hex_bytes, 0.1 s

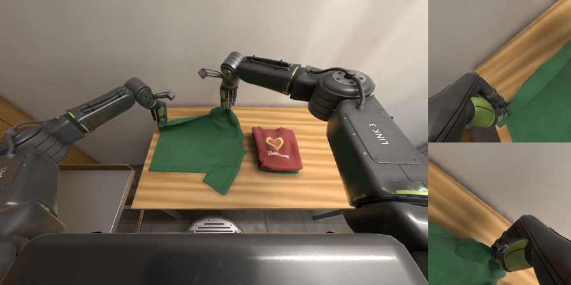R 47 452 523, 0 97 -23, -1 23 97, 0, tips 14 38 124, 21 50 126, 3 49 124, -13 47 121, -28 49 109. L -242 512 481, 0 97 -23, 0 -23 -97, 0, tips 14 -38 125, 20 -51 126, 5 -51 125, -12 -47 121, -28 -49 110. Base. Head 0 55. Camera 599, 0 82 57, 100 0 0

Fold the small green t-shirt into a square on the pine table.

80683C8417BD8197FBFFF8008008008008008008008008008008008008008008007FB7D58428387FF806FFF800800800800800800800800800800800800800800800800800800800800
